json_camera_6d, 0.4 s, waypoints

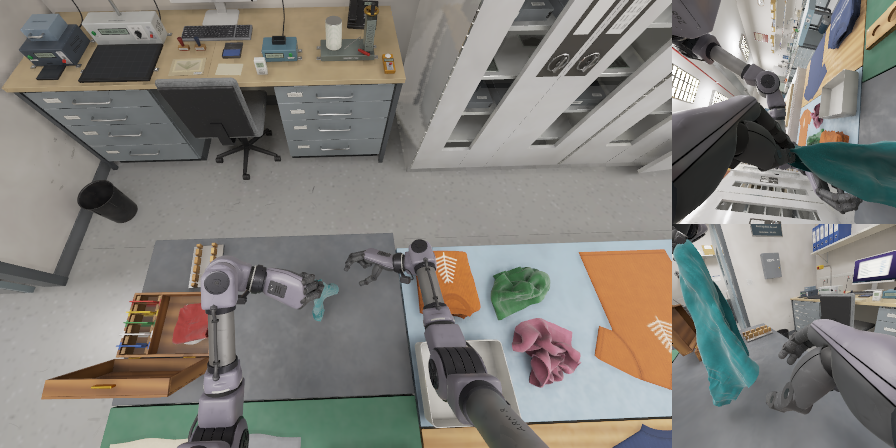R 64 169 864, -63 64 43, -68 -73 10, 52, tips 15 13 124, 24 80 126, 5 81 126, -11 40 66, -27 38 59. L -50 161 662, 66 -4 75, -68 -45 58, 0, tips 15 -38 125, 21 -50 126, 5 -49 126, -12 -43 56, -28 -40 51. Base. Camera 1819, 0 -41 -91
{"right": {"position": [0.064, 0.169, 0.864], "rotation": [-0.378, 0.228, -0.897, -0.675, -0.731, 0.098], "gripper": 0.052, "thumb": [0.015, 0.013, 0.124], "index": [0.024, 0.080, 0.126], "middle": [0.005, 0.081, 0.126], "ring": [-0.011, 0.040, 0.066], "little": [-0.027, 0.038, 0.059]}, "left": {"position": [-0.050, 0.161, 0.662], "rotation": [-0.311, 0.893, 0.325, -0.682, -0.448, 0.578], "gripper": 0.000, "thumb": [0.015, -0.038, 0.125], "index": [0.021, -0.050, 0.126], "middle": [0.005, -0.049, 0.126], "ring": [-0.012, -0.043, 0.056], "little": [-0.028, -0.040, 0.051]}, "base": [0.000, 0.000, 0.000]}

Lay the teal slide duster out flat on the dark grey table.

{"right": {"position": [0.059, 0.175, 0.863], "rotation": [-0.389, 0.194, -0.900, -0.640, -0.760, 0.113], "gripper": 0.058, "thumb": [0.015, 0.009, 0.124], "index": [0.024, 0.084, 0.126], "middle": [0.005, 0.085, 0.126], "ring": [-0.011, 0.040, 0.065], "little": [-0.027, 0.038, 0.059]}, "left": {"position": [-0.050, 0.161, 0.662], "rotation": [-0.311, 0.893, 0.325, -0.682, -0.448, 0.578], "gripper": 0.000, "thumb": [0.018, -0.065, 0.114], "index": [0.020, -0.036, 0.119], "middle": [0.005, -0.037, 0.118], "ring": [-0.012, -0.042, 0.056], "little": [-0.028, -0.040, 0.051]}, "base": [0.000, 0.000, 0.000]}
